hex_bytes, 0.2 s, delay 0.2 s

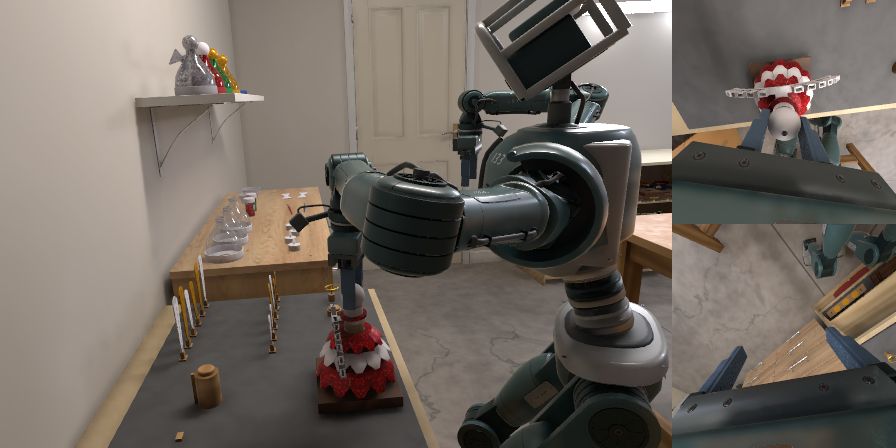R 363 239 1297, 0 100 0, -43 0 -90, 110. L 12 323 723, -1 100 2, 28 -1 96, 39. Base. Camera 1306, -1 26 96, 100 5 0

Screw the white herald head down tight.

8008008008008008000008047FB8048147FFCB5B74800800800
